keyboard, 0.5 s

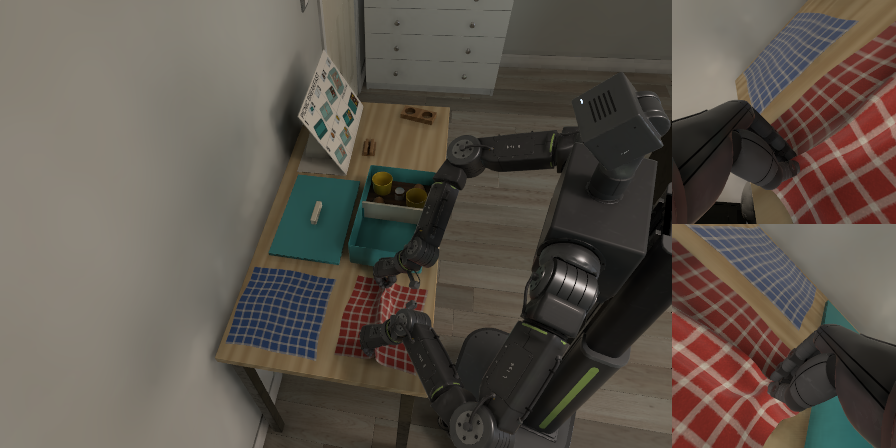R 53 1188 728, -2 100 1, -98 -2 22, 0, tips 14 30 103, 17 41 105, 4 37 105, -11 38 102, -23 40 92. L 12 1189 543, -2 100 0, 98 2 -22, 0, tips 12 -28 103, 15 -40 104, 3 -37 105, -11 -38 103, -23 -40 92. Base. Camera 1229, -6 77 63, 100 7 0

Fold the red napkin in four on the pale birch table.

R> index 0 -1 0 L> s1
